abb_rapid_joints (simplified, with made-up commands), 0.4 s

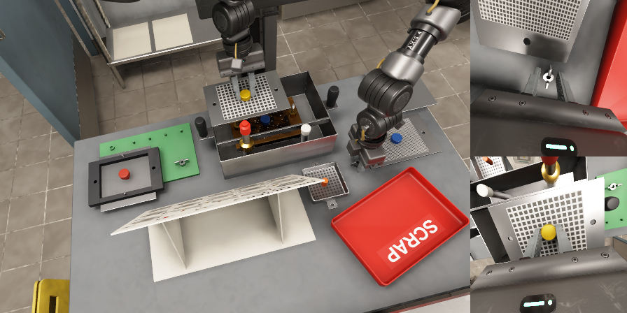R joints 117 9 -108 135 -69 -3 30, 405 -91 182, 25 2 -97, 7 -100 0, 28. L joints 94 16 -123 79 -59 10 68, 583 188 12, 0 0 -100, 100 6 0, 32. Torso joints 764. Base. Camera 996 -152 865, -51 0 -86, 16 98 -9
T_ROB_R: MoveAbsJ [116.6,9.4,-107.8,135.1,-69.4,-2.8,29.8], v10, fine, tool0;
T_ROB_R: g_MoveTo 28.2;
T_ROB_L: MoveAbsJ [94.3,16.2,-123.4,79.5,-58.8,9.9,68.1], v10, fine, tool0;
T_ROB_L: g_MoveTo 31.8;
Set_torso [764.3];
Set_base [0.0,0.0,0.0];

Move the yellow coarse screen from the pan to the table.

T_ROB_R: MoveAbsJ [122.0,27.6,-108.7,139.4,-70.7,2.4,16.1], v300, fine, tool0;
T_ROB_R: g_MoveTo 0.0;
T_ROB_L: MoveAbsJ [94.3,16.3,-123.4,79.5,-58.8,9.8,68.2], v10, fine, tool0;
Set_base [0.2,0.0,0.0];
